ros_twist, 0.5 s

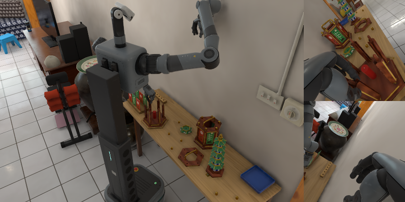R 519 -222 750, 1 -1 -100, 40 92 0, 38, tips 17 20 123, 26 74 125, 6 74 124, -13 40 67. L 373 99 155, 1 -1 -100, 1 100 -1, 2, tips 15 -34 123, 25 -60 124, 6 -45 64, -14 -43 57. Base. Camera -812 -994 1345, 60 54 -59, 65 -76 -4

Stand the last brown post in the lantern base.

right_twist: {linear: {x: 0.000, y: 0.000, z: 0.000}, angular: {x: 0.00, y: 0.00, z: 0.00}}
right_gripper: {position: 0.038}
right_thumb: {thumb_x: 0.000, thumb_y: 0.000, thumb_z: 0.000}
right_index: {index_x: 0.000, index_y: 0.000, index_z: 0.000}
right_middle: {middle_x: 0.000, middle_y: 0.000, middle_z: 0.000}
right_ring: {ring_x: 0.000, ring_y: 0.000, ring_z: 0.000}
left_twist: {linear: {x: 0.000, y: 0.001, z: 0.006}, angular: {x: 0.00, y: 0.00, z: 0.00}}
left_gripper: {position: 0.014}
left_thumb: {thumb_x: 0.001, thumb_y: 0.018, thumb_z: 0.001}
left_index: {index_x: 0.001, index_y: -0.016, index_z: 0.001}
left_middle: {middle_x: 0.000, middle_y: 0.002, middle_z: 0.009}
left_ring: {ring_x: 0.000, ring_y: 0.002, ring_z: 0.010}
cmd_vel: {linear: {x: 0.000, y: 0.000}, angular: {z: 0.000}}
